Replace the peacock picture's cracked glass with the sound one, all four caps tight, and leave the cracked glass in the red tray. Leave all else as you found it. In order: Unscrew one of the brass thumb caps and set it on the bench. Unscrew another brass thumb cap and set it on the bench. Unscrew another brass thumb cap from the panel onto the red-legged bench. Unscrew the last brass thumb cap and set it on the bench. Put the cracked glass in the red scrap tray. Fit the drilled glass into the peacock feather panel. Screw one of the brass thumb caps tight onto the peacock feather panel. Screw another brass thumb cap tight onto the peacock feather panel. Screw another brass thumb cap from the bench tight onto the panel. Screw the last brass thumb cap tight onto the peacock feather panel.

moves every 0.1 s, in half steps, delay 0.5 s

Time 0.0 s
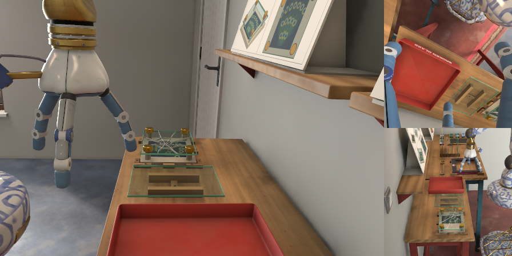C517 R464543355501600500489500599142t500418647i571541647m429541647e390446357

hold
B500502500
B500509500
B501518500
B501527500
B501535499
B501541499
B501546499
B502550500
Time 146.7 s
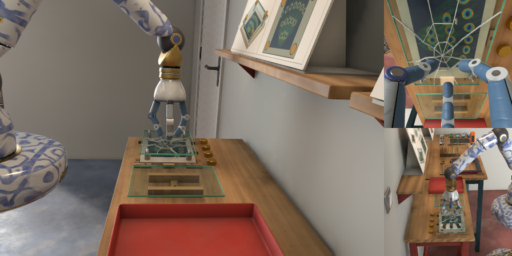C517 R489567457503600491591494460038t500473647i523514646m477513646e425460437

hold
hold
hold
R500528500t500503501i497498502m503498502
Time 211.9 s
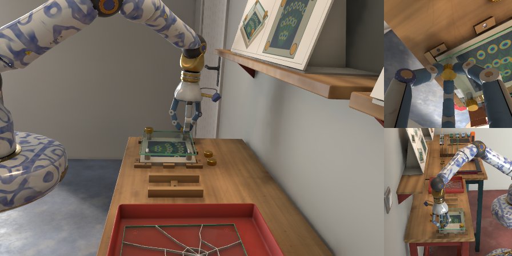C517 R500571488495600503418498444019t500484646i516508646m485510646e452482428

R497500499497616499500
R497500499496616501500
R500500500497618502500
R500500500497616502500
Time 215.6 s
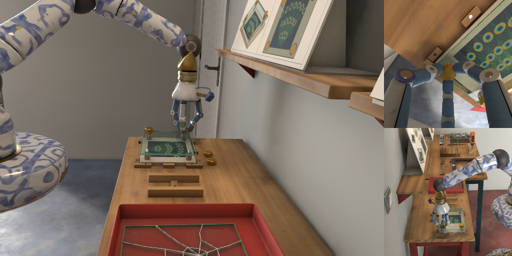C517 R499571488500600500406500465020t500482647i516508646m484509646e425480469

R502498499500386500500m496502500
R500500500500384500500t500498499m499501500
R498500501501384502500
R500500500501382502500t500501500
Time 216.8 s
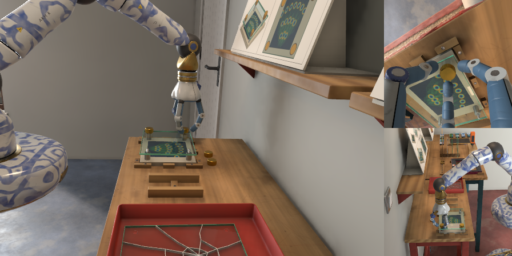C517 R499571488501600500570499429035t500475646i522513647m478513646e432474457

R500500500500384500500
R500500500500382500500e512500482
R500500500500382500500
R500500500498384501500
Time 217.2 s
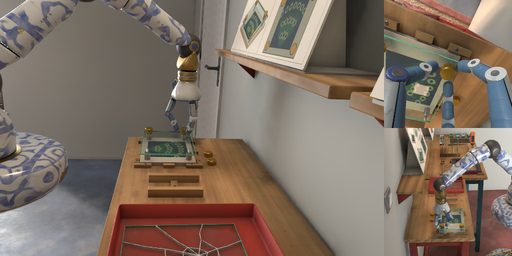C517 R499571488501600500600499507035t500475646i522513647m478513646e435473451

R501500497498382501500
R500500500500382500500
R500500500501384502500
R500500500500382500500
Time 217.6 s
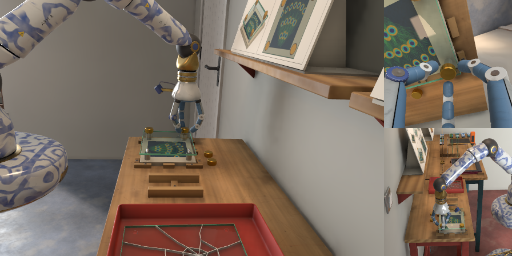C517 R499571488501600500560499580035t500475646i522513647m478513646e438473447

R500500500500382500500
R497500499500384500500
R499498498500384500500
R500498500500382500500
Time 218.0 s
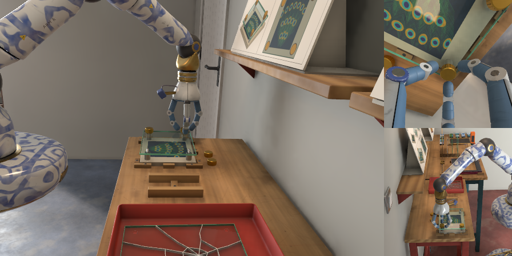C517 R499571488501600500479500598035t500475646i522513647m478513646e441474442

R500500500500382500500
R500500500500384500500
R500500500500384500500
R500500500500390500500
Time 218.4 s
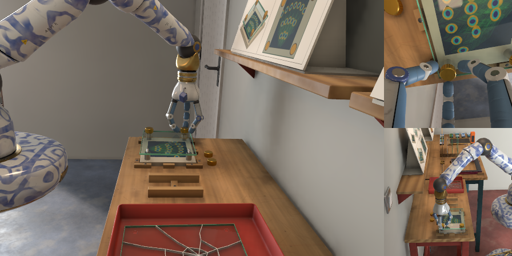C517 R499571488501600500412501547035t500475646i522513647m478513646e445476437

R502500499500430500500
R500500500500474500500
R500500500500496500500
hold
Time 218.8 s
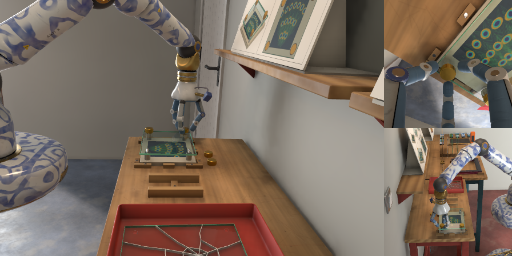C517 R499571488501600500407501464035t500475646i522513647m478513646e448478432

Rt500502500i498499500m502499500
Rt500504500i496498500m504498500
R500498500500502500500i496498500
Rt500504500i496498500m504498500
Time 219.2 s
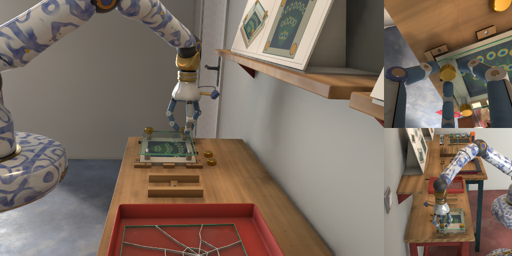C517 R500571488501600500430501429035t500475646i522513647m478513646e451480429

R500500500t500504500i496498500m504497500
R500502500500502500500t500504500i496498500
R500502500500506500500t500504500i496498500m501499500
R500500500500526500500t500499500i499500500
R499500498500554500500t500505498i492496496m508495496
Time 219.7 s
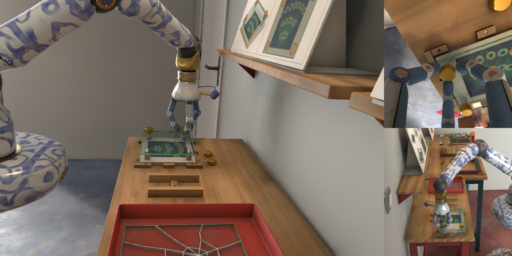C517 R500571488501600500429501430027t500478646i519511647m481511646e451480429

R497502499500584500500t500511495i485492492m515490492
R500502500500606500500t500512494i485492491m516490491
R500500500500616500500t500514494i483492491m516489491
R500500500500618500500t500515493i482491490m517488490
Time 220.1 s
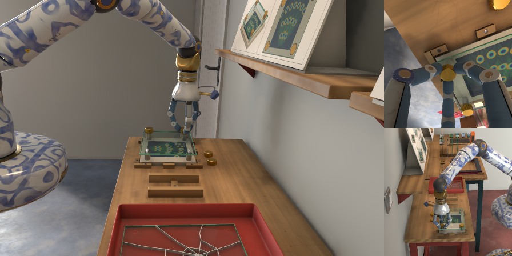C517 R500571488501600500426501433022t500482647i516509647m483510647e451480429

R500500500500618500500t500515493i481491489m518487489
R500500500500616500500
R500500500500618500500
R500498500500618500500
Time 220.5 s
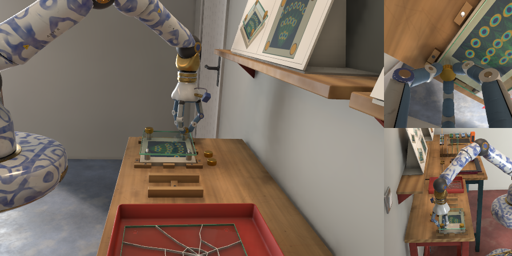C517 R499572488501600500400501491019t500482646i515508646m485510646e448478432

R500498500500618500500
R500500500500618500500
R500500500500618500500
R502498499500618500500
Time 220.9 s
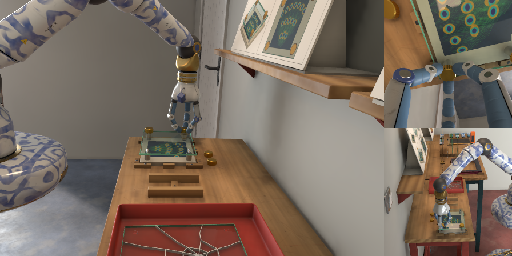C517 R499572488501600500428500569019t500483646i515508646m485510646e445476437

R502498499500618500500
R500500500500618500500
R500500500500618500500
R500498500500618500500
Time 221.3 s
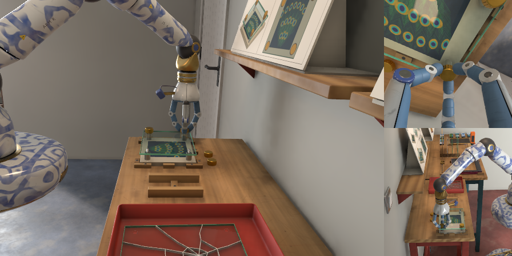C517 R499572488501600500506500600019t500483646i515508646m485510646e441474442

R499498498500616500500t500515492m518486489
R499500498500618500500
R499500498500618500500
R499498498500618500500
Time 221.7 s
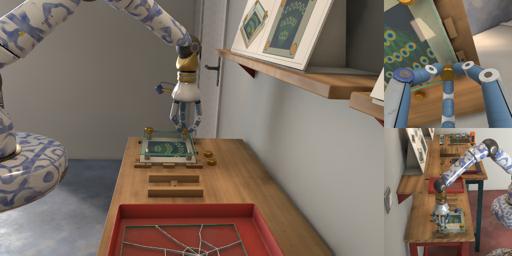C517 R499572488501600500580499560019t500483646i515508646m485510646e438473447

R499498498500618500500
R499500498500618500500
R499500498500616500500
R499500498500616500500
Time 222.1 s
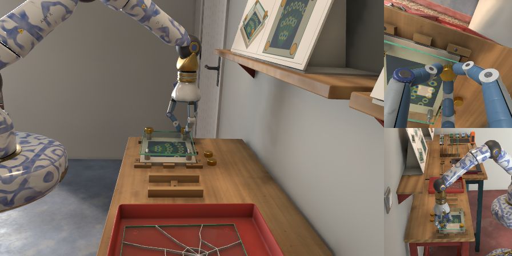C517 R499572488501600500598499479019t500483646i515508646m485509646e435473452

R497500499500618500500e481512532
R497498499500618500500
R498498501500618500500
R500500500500616500500
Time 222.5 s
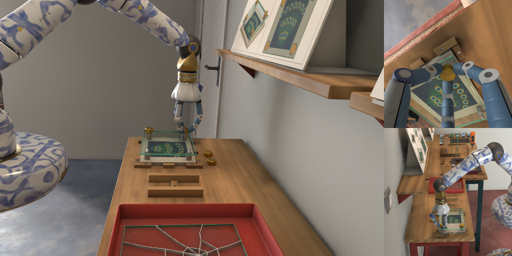C517 R499572488501600500548500412019t500482646i515508646m485509646e432474457

R500500500500616500500
R500500500500610500500
R500498500500570500500
hold
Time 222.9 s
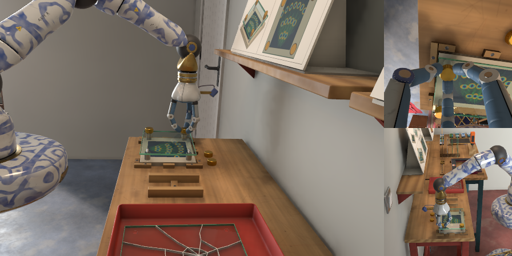C517 R499572488501600500464501407019t500482646i515508646m485508646e428477463

hold
Rt500510495i488493494m513491493
Rt500508497i491495496m510493495
Rt500503499i497498499m504498499
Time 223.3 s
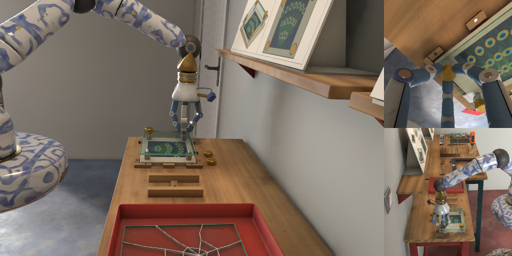C517 R499572488501600500411501455019t500483646i514509646m484508646e425479469

Rt500499500i500500499m499500500
Ri501500500m499500500
R500498500500494500500t500498499i501501499m499500499
R500498500500472500500t500498499i501501499m498501499
R500500500500446500500t500495500i505503500m495503500
R499500498500416500500
R499498498500394500500
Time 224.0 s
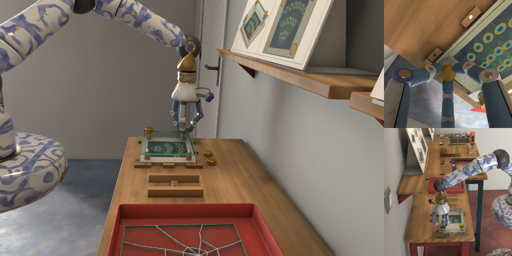C517 R499572488501600500406501465021t500481646i516509647m483509647e425480469

R500498500500386500500t500498501m499501500
R500500500500382500500i501500500
R500500500500382500500
R500500500500382500500
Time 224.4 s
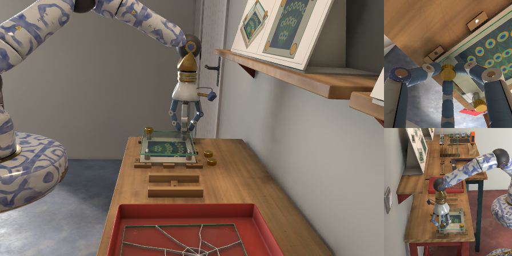C517 R499571488501600500412501452025t500479645i517510646m482510646e426479468

R500500500500384500500
R500498500500384500500
R500498500500382500500
R500500500500382500500
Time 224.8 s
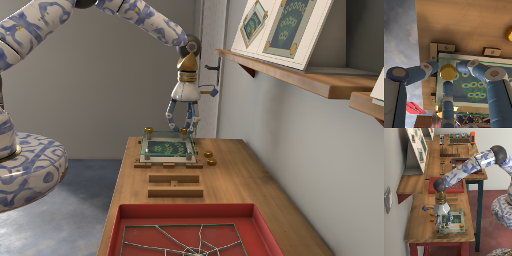C517 R499571488501600500480500402034t500475647i521513646m478512647e429476463

R499500498501382502500
R499500498501384502500
R500498500500384500500
R500500500500382500500
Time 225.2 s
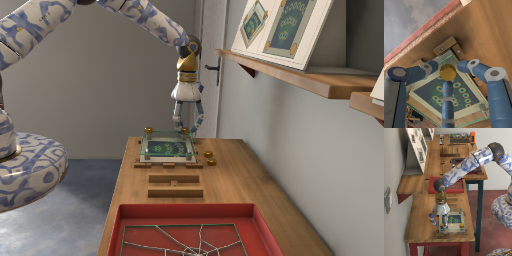C517 R499571488501600500561499421034t500475647i522513646m478512647e432475457

R500500500500382500500
R500500500500382500500
R500500500500384500500
R500500500498382501500
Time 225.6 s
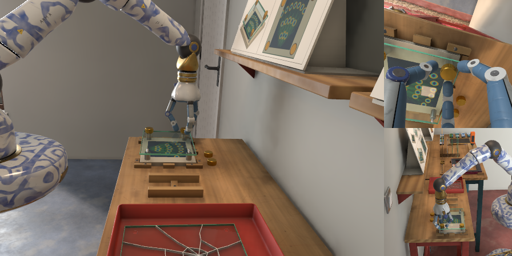C517 R499572488501600500600499495034t500475647i522512646m478512647e435474452

R500500500498382501500
R500498500500382500500e514502481
R500498500501384502500
R498500501500382500500
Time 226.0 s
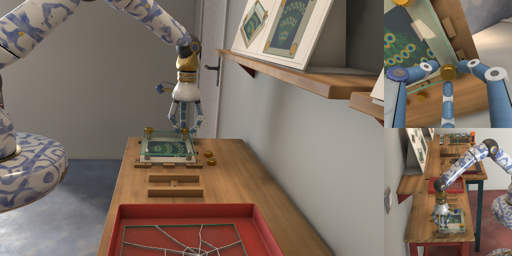C517 R499571488501600500569499573034t500475647i522512646m478512647e438473446

R500502500500384500500
R499500498500384500500
R502498499500382500500
R500500500500382500500
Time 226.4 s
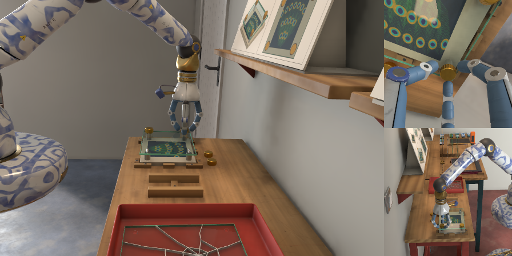C517 R499571488501600500490500599034t500475647i522512646m478512647e441474442

R500500500500384500500
R499500498500384500500
R500500500500384500500
R500500500500390500500
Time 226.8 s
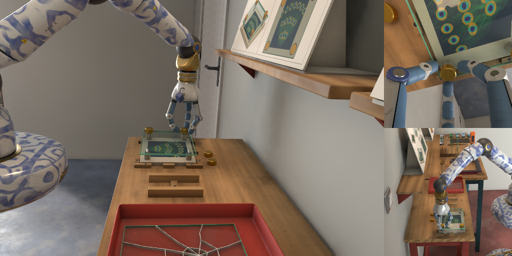C517 R499572488501600500418501557034t500475647i522512646m478512647e445476437

R500498500500430500500
hold
R500500500500496500500
hold
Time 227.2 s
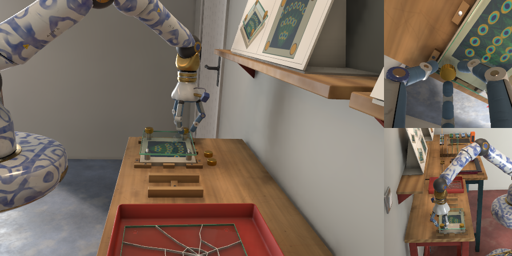C517 R499572488501600500403501475034t500475647i522512646m478512647e448478432

hold
R500500500500502500500t500503500i498499500m502499500
Rt500506500i496498500m504498500
hold
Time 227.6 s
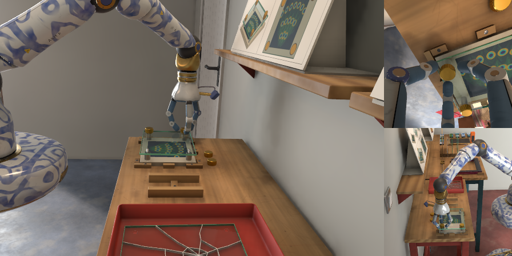C517 R499572488501600500429501429034t500475647i522512646m478512647e451480429

R500500500500502500500t500506500i496498500m504498500
Rt500506500i496498500m504497500
R500500500500506500500t500501500i496498500m504497500
R499500498500528500500i496497500m501500500
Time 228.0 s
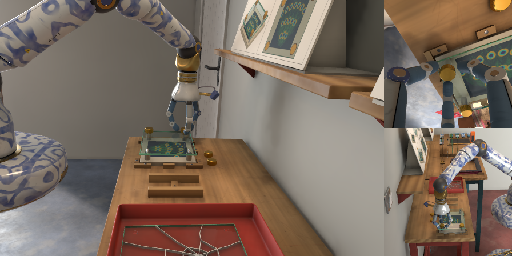C517 R499572488501600500429501430032t500476647i521512646m479512647e451480429

R499500498500554500500t500506497i495497497m505497497
R500500500500582500500t500513494i488494493m513492493
R500500500500604500500t500519491i482491489m519487488
R500500500500616500500t500518491i481491489m519487488
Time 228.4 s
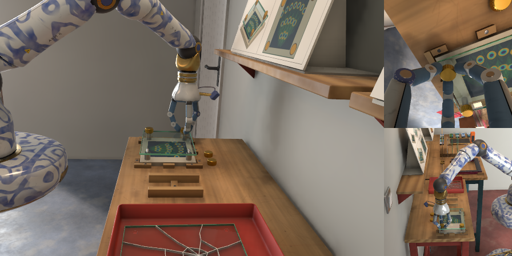C517 R500572488501600500428501431022t500482648i517510647m483510647e451480429

R500500500500618500500
R500498500500618500500i481491489m518486488
R498498501500618500500t500516492
R498498501500618500500
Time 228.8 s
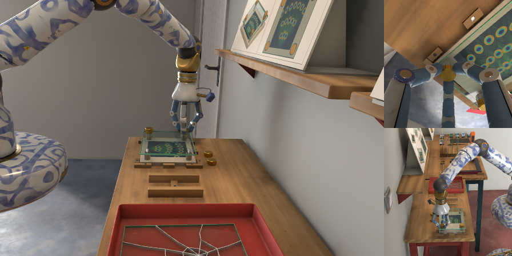C517 R500572488501600500405501470019t500483646i515508646m485510646e449479431

R500498500500618500500
R500498500500618500500
R500498500500616500500
R500498500500616500500
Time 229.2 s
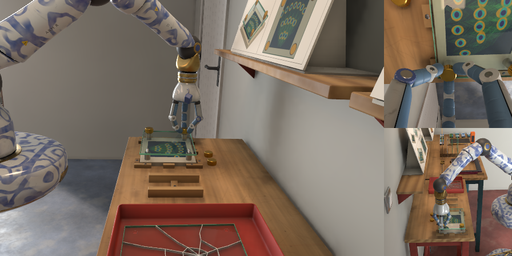C517 R499572488501600500415501553018t500484646i515508646m485510646e446476436

R500498500500618500500i480491489m517485489
R500498500500618500500
R500498500500618500500
R500498500500618500500
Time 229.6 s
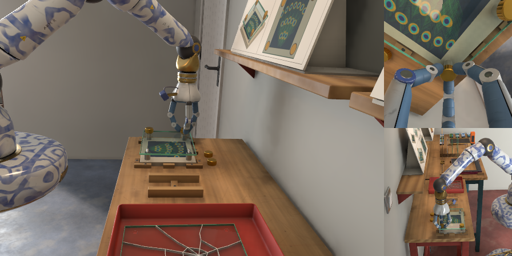C517 R499572488501600500485500599018t500484646i515508646m485510646e442474441

R500498500500616500500
R502498499500618500500
R501498497500618500500
R499498498500618500500
